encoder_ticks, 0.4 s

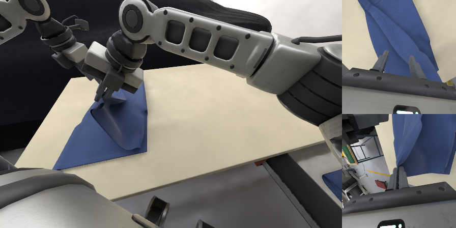R joints 96 -19 -79 73 109 -62 56, 276 299 374, -27 59 -76, 46 -61 -64, 3. L joints 81 93 -60 113 96 -94 11, 366 430 352, 25 -4 -97, -16 -99 0, 53. Torso joints 306. Base. Head 23 46. Camera 114 31 570, 64 27 -72, 39 -92 0
3141,1835,1144,2877,3289,1338,2682,3,2967,3106,1361,3333,3137,978,2178,53,306,0,0,2048,2309,2568

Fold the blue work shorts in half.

3141,1841,1143,2881,3287,1340,2687,0,2966,3117,1361,3334,3140,981,2173,53,306,0,0,2058,2308,2568
